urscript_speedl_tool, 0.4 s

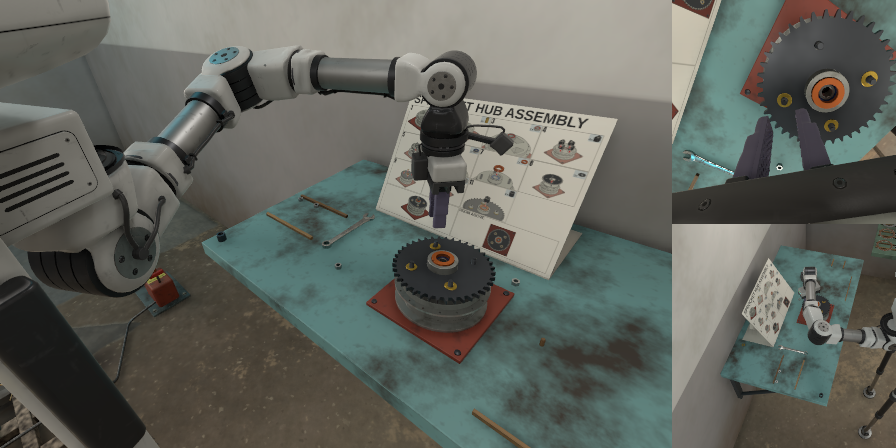R 145 348 533, 0 100 1, -3 1 -100, 24. Base. Camera 500, -5 55 83, 100 9 0

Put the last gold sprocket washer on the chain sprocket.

speedl(in_tool([0.000, 0.000, 0.000, 0.00, 0.00, 0.00]), a=5)
rq_move(199)
set_base([0.141, -0.045, 0.000])
